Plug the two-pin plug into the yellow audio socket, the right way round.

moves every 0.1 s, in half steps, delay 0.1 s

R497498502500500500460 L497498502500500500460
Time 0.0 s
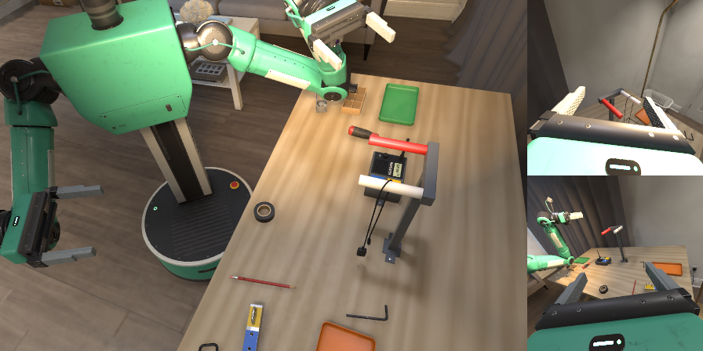C550 R412609327598514516515508402110e323675361 L537580392546515412411513456110e539653475

R500500500500500500460 L496500498500500500460
R504504500498500501460 L496506490501498502460
R512510497498498501460 L495514477502494503460
R518514495499498503469 L494522464503492505500
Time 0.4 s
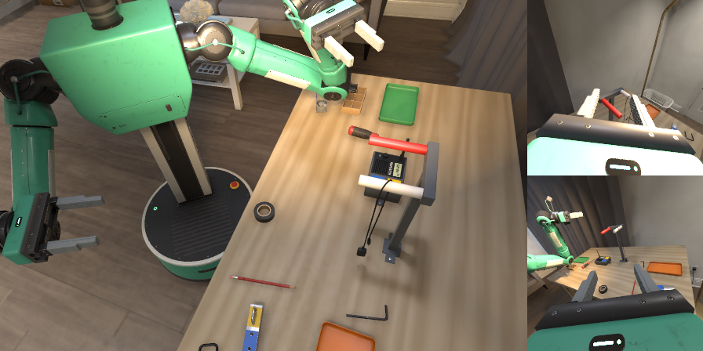C550 R414610326597514517516508402048e324675361 L536582390547516414412512454037e539652475

R528520492498498504500 L492532450503490508500
R536526489496496505500 L494542438504486510500
R544532487496496505500 L490552428505484511500e508484464
R551538484497496507500 L487556428505482511500e500496441
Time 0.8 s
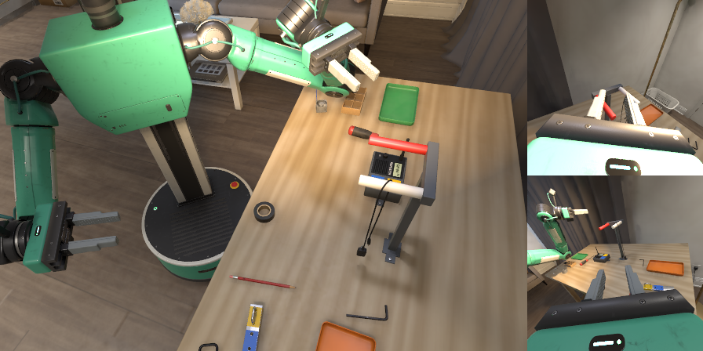C550 R422616324596518519518506402038e328674361 L536592376555523419416507446036e541648470

R558542482495494508500 L480562432505482511500
R558542482495494508500 L475566435505484511500e490506440
R556542484495496508500 L470568445504484510500e498490459
R551538484495496508500 L469566455505484508500e512462474
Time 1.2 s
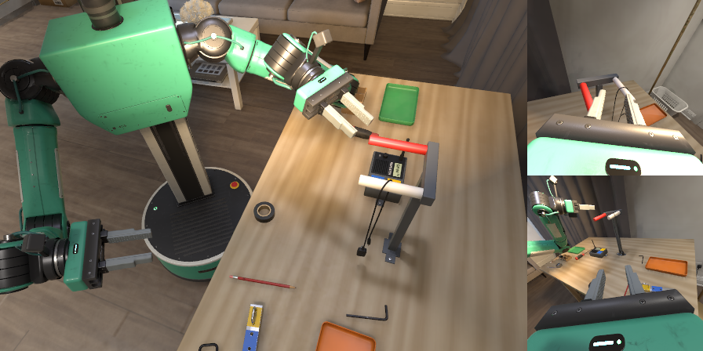C550 R436626319594525523522504403038e335672359 L531607362563530428424503435036e540648458

R550536485495496508500 L465566460504486510500e524434485
R549536483495496508500 L468568464504486510500e528414485
R549536483495496508500 L469572470504486510500e519420474
R550538482495494508500 L472580475505482511500e508438460
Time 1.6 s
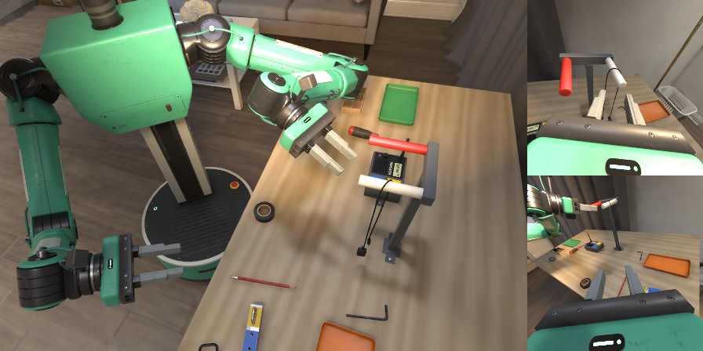C550 R447634316592531526526503403038e343669357 L525622354569536437433500426036e545632454

R555540482495494508500 L470588479505480511500e497458447
R556544481495496508500 L476592484506478513500e488482444
R558544480495496508500 L481596488506474513500e484504444
R558542480495494508500 L487598491506472513500e480512446
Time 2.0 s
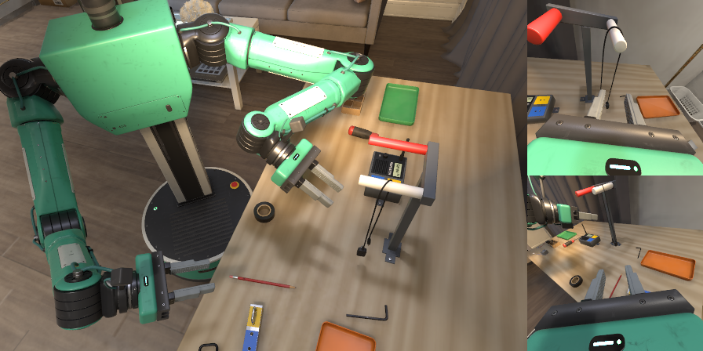C550 R460644311588537529530502405038e353663356 L520642350576544451447497415036e543628442

R556542481495494508500 L496596490506472513500e480506449
R555540486494496506500 L506592484505472511500e482492450
R554538492496496505500 L517588478505474511500e482482450
R549534495496496505500 L526580474505476508500e482480452
